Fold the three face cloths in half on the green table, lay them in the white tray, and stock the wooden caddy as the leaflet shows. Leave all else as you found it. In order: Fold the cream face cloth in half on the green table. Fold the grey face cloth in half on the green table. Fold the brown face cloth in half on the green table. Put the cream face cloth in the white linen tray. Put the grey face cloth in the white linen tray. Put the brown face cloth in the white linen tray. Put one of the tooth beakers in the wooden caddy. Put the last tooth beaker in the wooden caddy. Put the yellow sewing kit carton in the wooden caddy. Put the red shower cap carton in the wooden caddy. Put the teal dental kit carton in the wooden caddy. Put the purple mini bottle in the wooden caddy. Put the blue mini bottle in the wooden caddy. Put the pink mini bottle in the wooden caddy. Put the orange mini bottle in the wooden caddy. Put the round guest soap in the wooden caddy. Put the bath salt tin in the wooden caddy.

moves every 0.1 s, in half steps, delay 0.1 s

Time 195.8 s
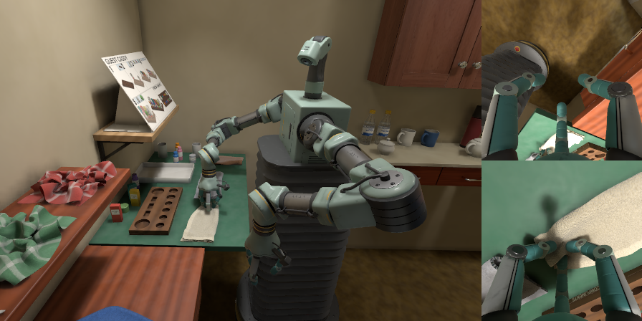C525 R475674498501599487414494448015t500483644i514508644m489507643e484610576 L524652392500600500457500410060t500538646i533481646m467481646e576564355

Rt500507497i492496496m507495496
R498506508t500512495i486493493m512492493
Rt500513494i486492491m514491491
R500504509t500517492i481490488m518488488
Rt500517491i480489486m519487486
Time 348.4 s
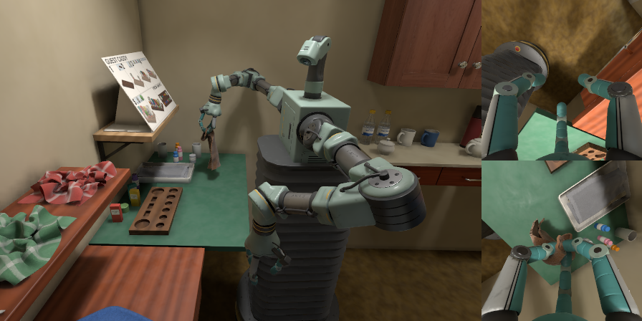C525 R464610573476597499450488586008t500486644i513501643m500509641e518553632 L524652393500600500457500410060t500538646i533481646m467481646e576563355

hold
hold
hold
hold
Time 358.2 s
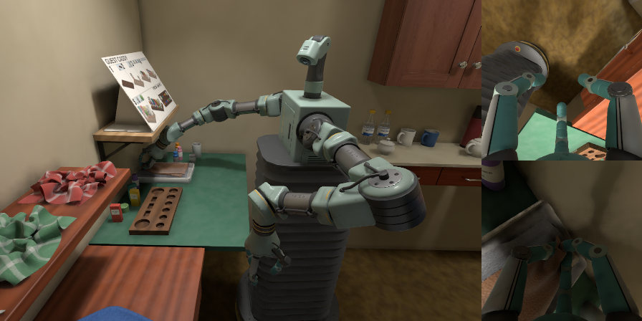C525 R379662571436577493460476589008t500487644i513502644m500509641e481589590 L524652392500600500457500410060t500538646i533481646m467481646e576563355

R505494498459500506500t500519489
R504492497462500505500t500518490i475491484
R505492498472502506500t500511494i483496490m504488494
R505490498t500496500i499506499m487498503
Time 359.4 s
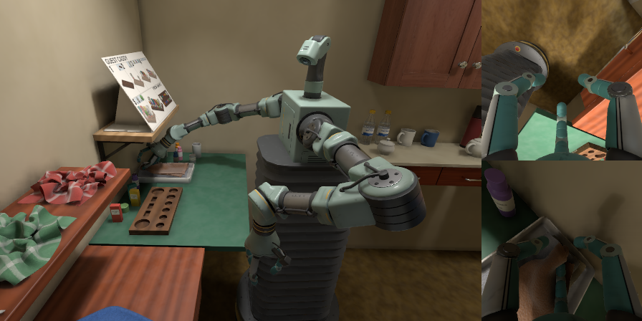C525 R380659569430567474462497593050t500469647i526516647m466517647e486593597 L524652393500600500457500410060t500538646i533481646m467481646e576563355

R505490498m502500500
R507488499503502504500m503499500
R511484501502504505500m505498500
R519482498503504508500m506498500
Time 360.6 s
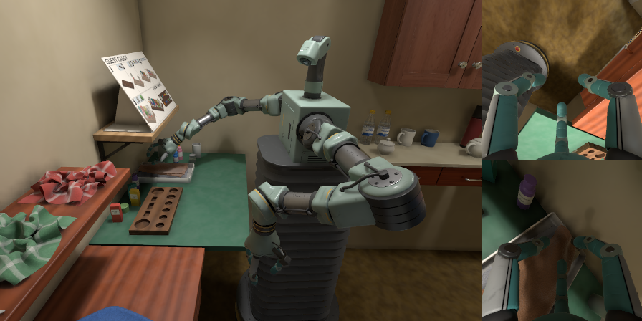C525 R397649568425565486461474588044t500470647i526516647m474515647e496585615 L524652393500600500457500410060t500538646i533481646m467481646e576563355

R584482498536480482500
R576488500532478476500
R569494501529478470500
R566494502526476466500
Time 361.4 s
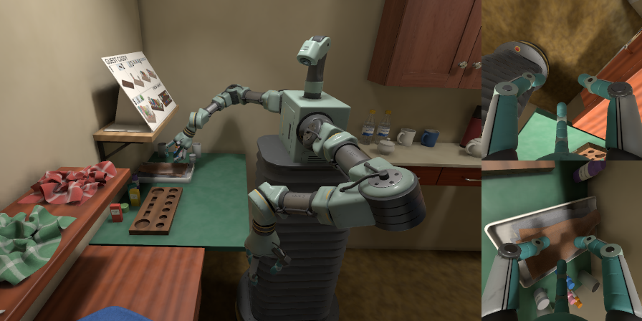C525 R422647568450586496431462561044t500470647i526516647m474515647e497570618 L524652393500600500457500410060t500538646i533481646m467481646e576563355

R524496501
R513498502505496494500
hold
hold
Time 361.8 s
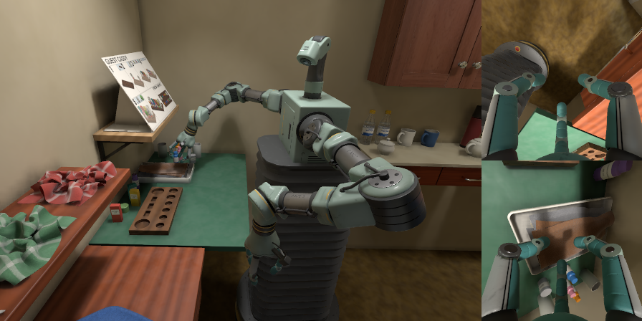C525 R426647568456590499425464556044t500470647i526516647m474515647e497569618 L524652393500600500457500410060t500538646i533481646m467481646e576563355

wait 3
R500498500
R498498499
hold
hold
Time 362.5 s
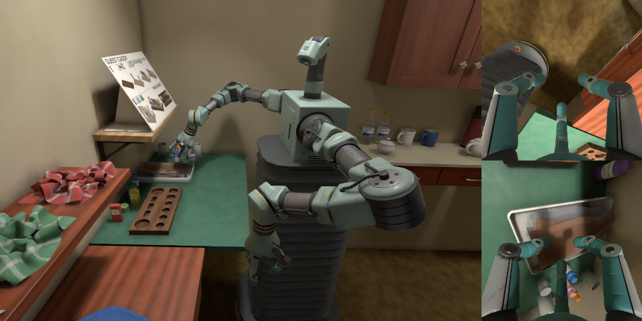C525 R426647568457590499425464556044t500470647i526516647m474515647e496569617 L524652393500600500457500410060t500538646i533481646m467481646e576563355

hold
Rt500501500i499499500m501499500
R496498503504494502500t500509500i492495500m509495500
R492500503509488504500t500503500i496497499m504498499e493496492
R483500503516476508500t500510496i487492494m514492494
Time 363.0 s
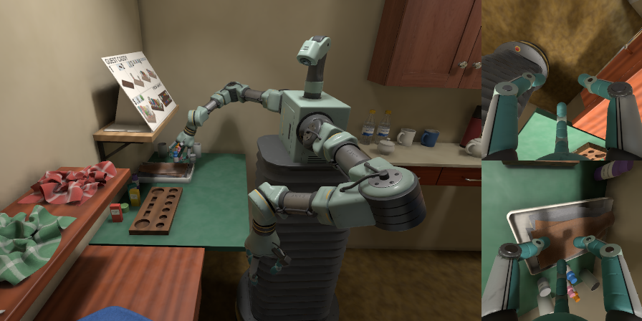C525 R425647568456590499424464554036t500474647i522513647m477513647e496569617 L524652393500600500457500410060t500538646i533481646m467481646e576563355

R477500502520470510500t500505500i496497500m505497500
R472500502523464512500t500503501i498499501m502499501
R470502503523462512500t500500502i501500503m499501503
R470502503524462514500t500503499i496497498m505497498
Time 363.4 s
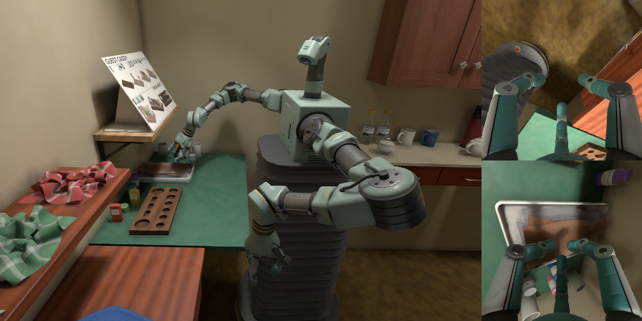C525 R421647568451587502419454535024t500479646i517510646m484510646e494569615 L524652393500600500457500410060t500538646i533481646m467481646e576563355

R470502503524462514500t500512495i485492493m515491492
R471502504524462514500t500503499i497498499m504498499
R471500504525462513500t500505499i494497498m505497498
R470500505525464513500t500494503i508505504m491505504
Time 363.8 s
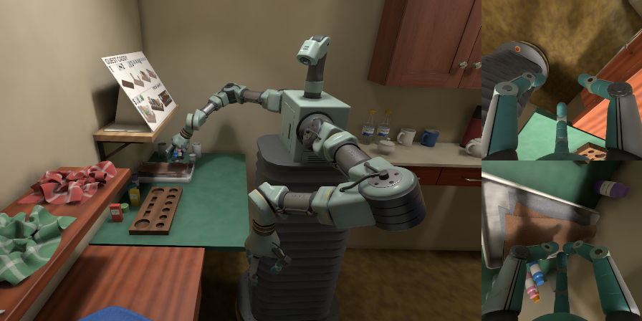C525 R415648568444583502418444509007t500486644i509505643m492505643e493571614 L524652393500600500457500410060t500538646i533481646m467481646e576563355

R471500504525464513500m492504503
R471502504525464513500
R470502503525462513500e490504488
R470502503525462513500e488500485
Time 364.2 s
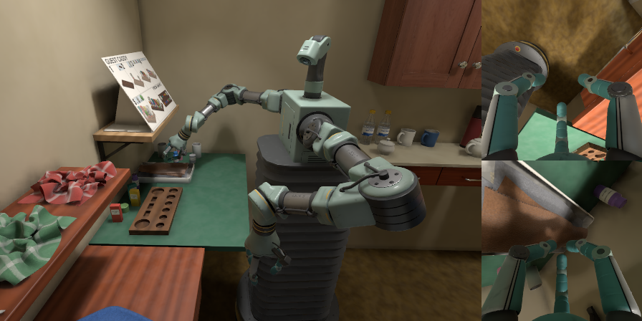C525 R410648569438578501422439483020t500481646i516509646m484509646e492572612 L524652393500600500457500410060t500538646i533481646m467481646e576563355

R467502504526464511500e485500481
R462504503529464510500
R458508503529466508500
R456512503531466509500
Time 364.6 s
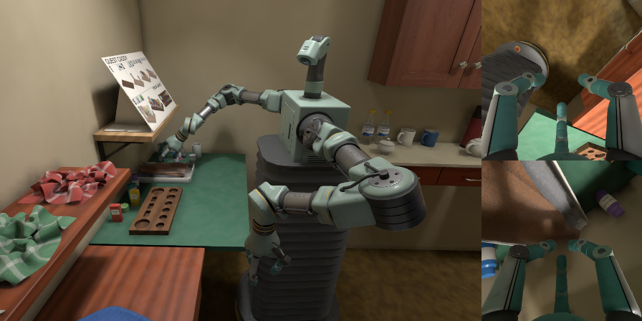C525 R403649569433575500433440457022t500481647i516510646m484509646e490572609 L524652393500600500457500410060t500538646i533481646m467481646e576563355

R456510503531468509500
R459510502531468509500
R458510503532468507500
R458510503532468507500
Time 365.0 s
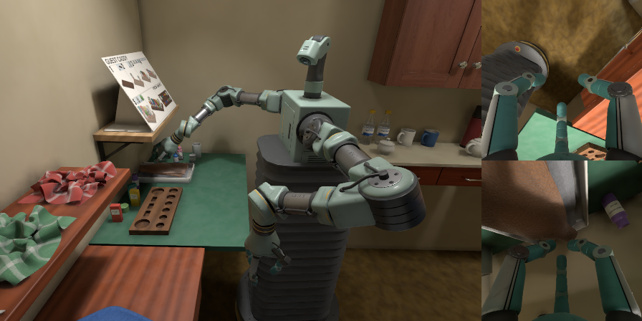C525 R396651569430572500444445438022t500481647i516510646m484509646e487573605 L524652393500600500457500410060t500538646i533481646m467481646e576563355

R456510503532468507500
R453512503529470505500e477518457
R450512502525472504500e480526456
R452512503516482499500e478526451
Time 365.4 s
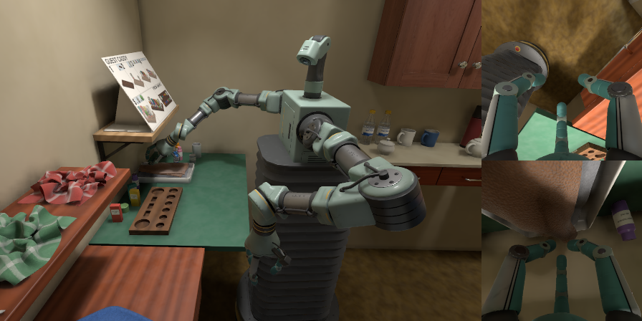C525 R388653570428569499460457419022t500481647i516510646m484509646e483574599 L524652393500600500457500410060t500538646i533481646m467481646e576563355

R459510502509490496500t500499500i501500500m499501500e478526451
R473512500
R486518502
R495522502
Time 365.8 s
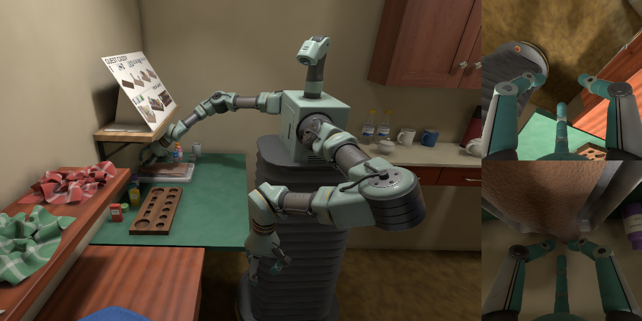C525 R380656570429570499466464413023t500480647i517510646m483510646e480579591 L524652393500600500457500410060t500538646i533481646m467481646e576563355

R496522503
R498524504e499534484
R498524504t500498500i502501500m498501500e501536485
R498516504
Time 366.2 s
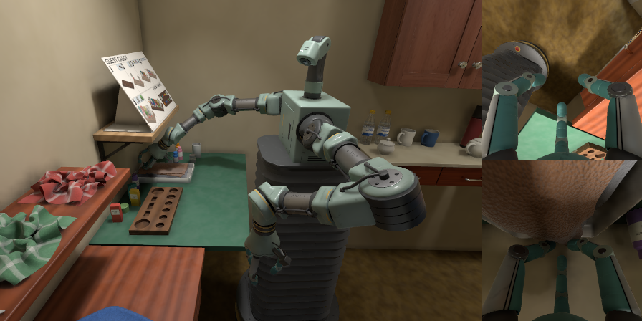C525 R379660570429570499466464413023t500480647i517510646m483510646e479582589 L524652393500600500457500410060t500538646i533481646m467481646e576563355

R501508503t500496500i504502500m497502500
R504502502
hold
R505498503
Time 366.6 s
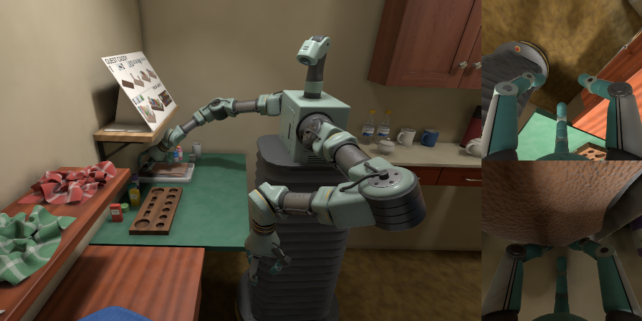C525 R378662570429570499466464413030t500477646i520511646m480511646e480586588 L524652393500600500457500410060t500538646i533481646m467481646e576563355

Rt500498500i502502500m498501500
hold
R503498504t500496500i504502500m496502500
hold
Rt500496500i504502500m496502500
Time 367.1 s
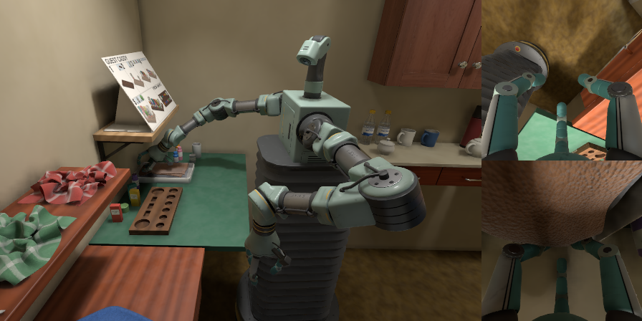C525 R378663571429570499466464413037t500474646i523513646m477513646e480586588 L524652393500600500457500410060t500538646i533481646m467481646e576563355

R505500503
hold
hold
hold
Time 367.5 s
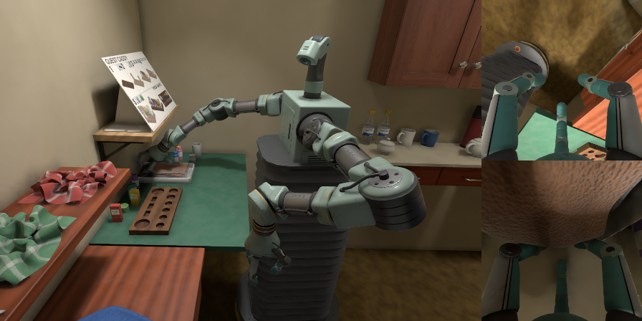C525 R378663571429570499466464413043t500471646i525515646m474515646e480586588 L524652393500600500457500410060t500538646i533481646m467481646e576563355

hold
Rt500499500
hold
R506496501i501500501
R508496502t500499501
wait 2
Rt500499500
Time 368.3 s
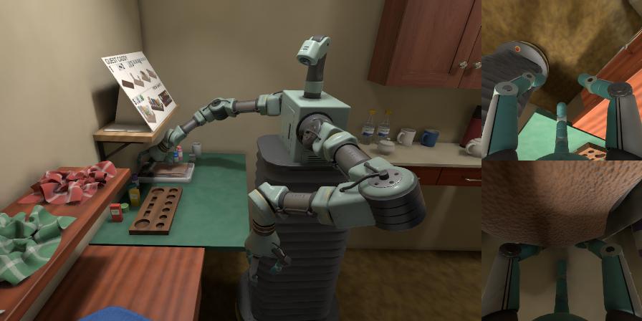C525 R379663571429570499466464413044t500470647i526515647m474515646e480586589 L524652393500600500457500410060t500538646i533481646m467481646e576563355

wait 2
R510486503
R519474503
R533458505
R546454507t500501500
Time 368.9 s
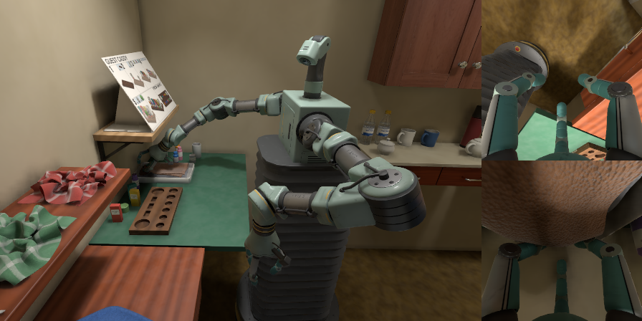C525 R380661571429570499466464413045t500469647i526515647m474515646e480585591 L524652392500600500457500410060t500538646i533481646m467481646e576563355

R560456510
R571464511499500502500
R575470511
R576474509
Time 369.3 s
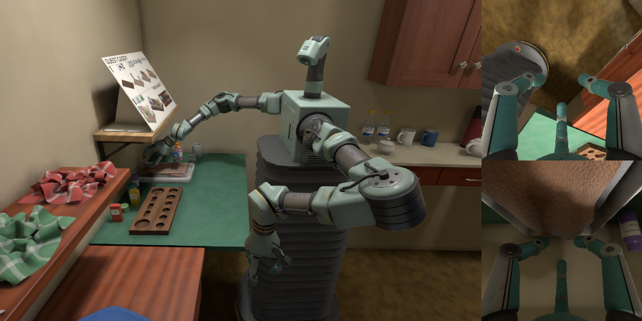C525 R388655572429570499466464413044t500470647i526515647m474515646e486579602 L524652393500600500457500410060t500538646i533481646m467481646e576563355

R565478508
R551484505
R531490505
R514494503
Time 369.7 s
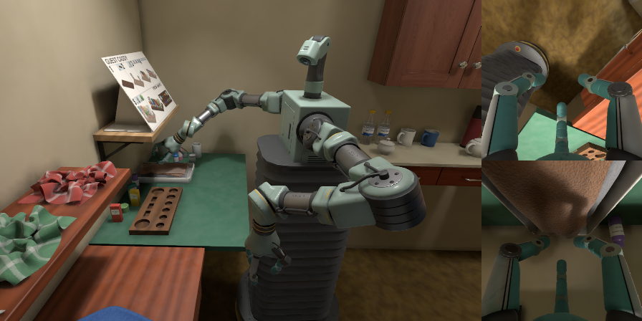C525 R400651574428570499466464413044t500470647i526515647m474515646e493577613 L524652393500600500457500410060t500538646i533481646m467481646e576563355

hold
hold
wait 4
R500498500
hold
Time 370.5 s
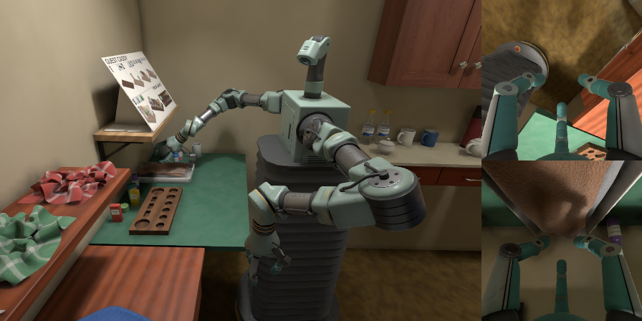C525 R401650574428570499466464413044t500470647i526515647m474515646e493577613 L524652393500600500457500410060t500538646i533481646m467481646e576563355

hold
hold
R520492505498502499500t500496500i503502500m497502500e504488506
R540484509497504496500t500488500i510506500m490506500e513482518
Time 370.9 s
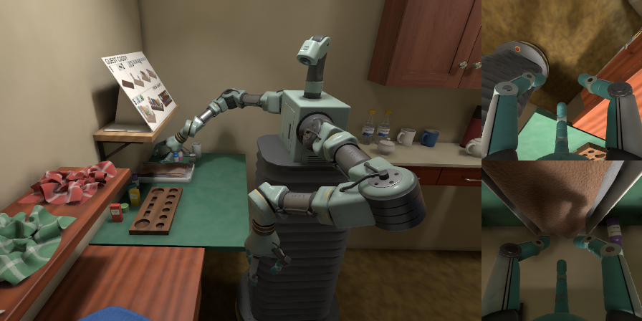C525 R401650574428570499466464413044t500470647i526515647m474515646e493577613 L524652393500600500457500410060t500538646i533481646m467481646e576563355

R570474517496506491500
R592466522494510486500
R603462527492512480500
R605464532492516476500
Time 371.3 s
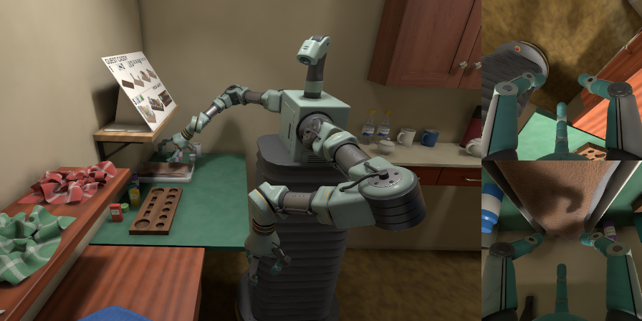C525 R415646577433575500459463416067t500459647i536521647m464520646e501572621 L524652393500600500457500410060t500538646i533481646m467481646e576563355

R601464540495520470500
R598466545496524467500
R598466549498526463500
R594468549498526463500e540458527
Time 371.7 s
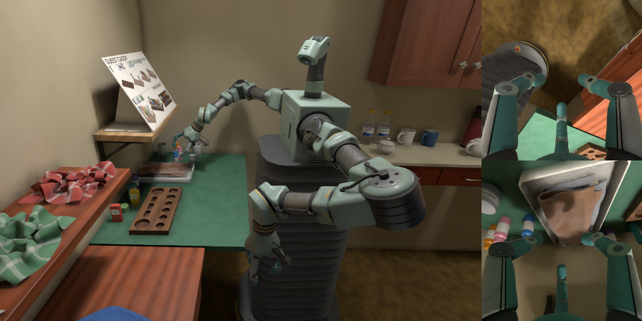C525 R430641583445584504446468422067t500458647i536521647m464521646e507567627 L524652393500600500457500410060t500538646i533481646m467481646e576563355

R581472543498522468500
R563478534499516475500
R539486520499510484500
hold
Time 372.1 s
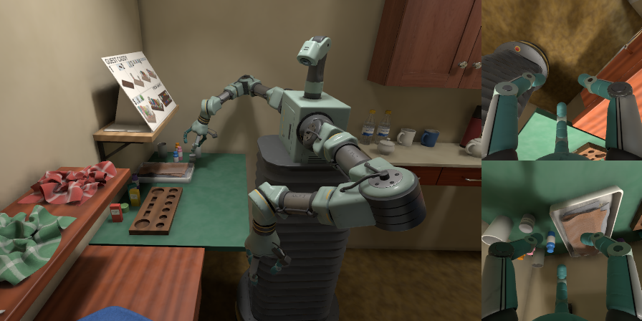C525 R444637590462592509431479430067t500458647i536521647m464521646e515561632 L524652393500600500457500410060t500538646i533481646m467481646e576563355

hold
R502498501
hold
hold
R497498501 B498500500
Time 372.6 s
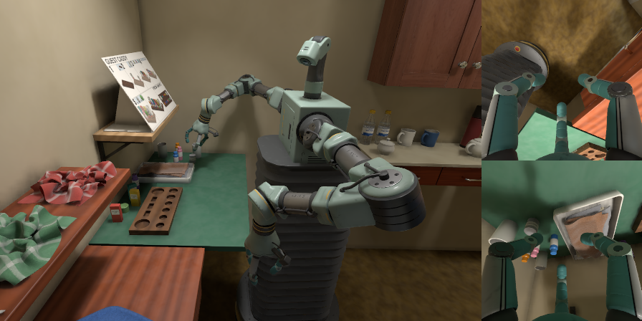C525 R444637591464593509431480431067t500458647i536521647m464521646e515561632 L524652393500600500457500410060t500538646i533481646m467481646e576563355

R490498502 B495500500
R484498501 B492501500
R479496501 B489501500
R475496501 B487501500
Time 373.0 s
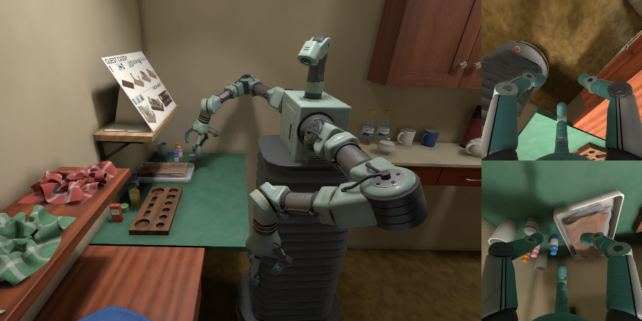C525 R444637591464593509431480431067t500458647i536521647m464521646e515561631 L525652393500600500457500410060t500538646i533481646m467481646e578563355

R470496498 B485501500
R469498500 B485501500
R469498500 B486501500
R471498499 B488500500
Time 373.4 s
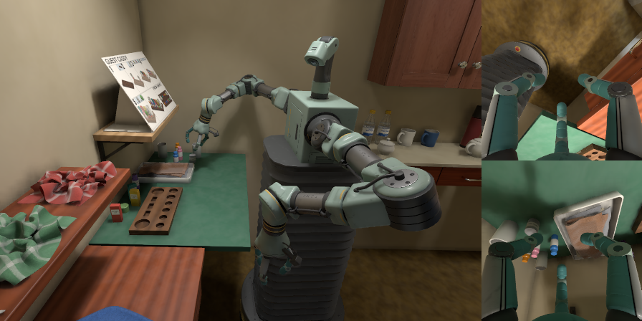C525 R445637591464593509431480431067t500458647i536521647m464521646e518560628 L532652393500600500457500410060t500538646i533481646m467481646e585563355

R478498500 B490500500
R484498501 B494500500
hold
R498498504 B500500501
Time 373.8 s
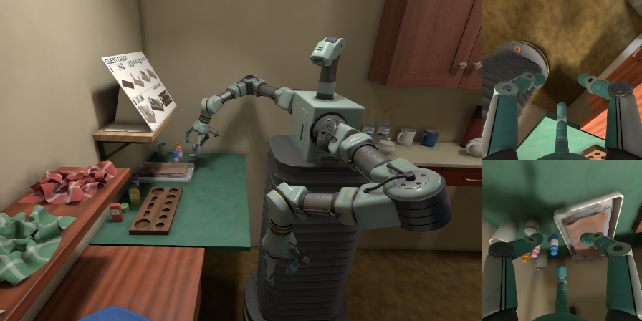C525 R445637591464593509431480431067t500458647i536521647m464521646e519560627 L536652393500600500457500410060t500538646i533481646m467481646e587564355

R503500504500502500500 B500500502
R509498509 B500500504
R513496513500504500500 B499500506
R516494517 B499499508
